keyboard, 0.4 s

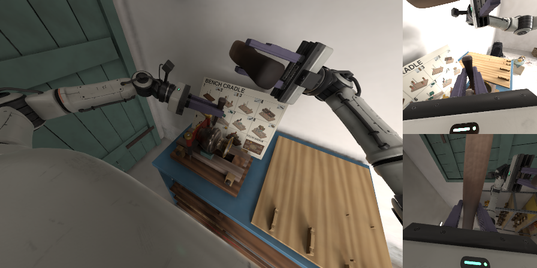R 97 101 313, -95 -30 -6, -28 94 -18, 40. L 62 290 374, 94 33 -10, -6 -12 -99, 18. Base. Head 31 47. Camera 581, 0 74 68, 100 0 0

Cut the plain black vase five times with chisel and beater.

R> a9 f40 s5 x10 L> x18
